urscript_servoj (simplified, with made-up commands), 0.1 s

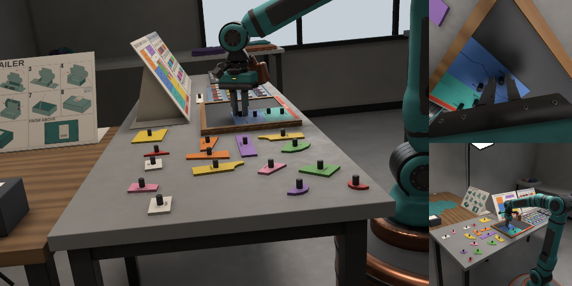R joints -1 -6 119 0 66 110, 573 5 34, 0 0 -100, 94 -33 0, 22. Camera 378 1248 331, 21 -93 -30, -98 -19 -9
servoj([-0.0117, -0.0961, 2.0772, -0.0039, 1.1557, 1.9254])
rq_move(204)

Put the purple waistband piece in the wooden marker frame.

servoj([-0.0102, -0.1006, 2.0683, -0.0036, 1.1693, 1.9239])
